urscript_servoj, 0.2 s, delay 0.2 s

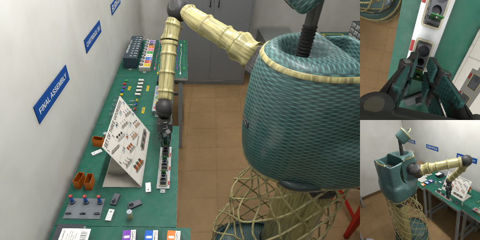R joints 117 51 15 127 -113 -38 -7, 485 -354 81, 0 0 -100, 99 -12 0, 19. Torso joints 814. Base. Camera 535 809 1104, -9 -79 -60, -99 11 0
servoj([2.0350, 0.8889, 0.2568, 2.2179, -1.9771, -0.6636, -0.1184])
rq_move(212)
set_torso([0.814])
set_base([0.000, 0.000, 0.0000])

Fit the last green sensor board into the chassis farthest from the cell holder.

servoj([2.0280, 0.8868, 0.2595, 2.2134, -1.9796, -0.6611, -0.1160])
rq_move(234)
set_base([0.000, 0.000, 0.0005])
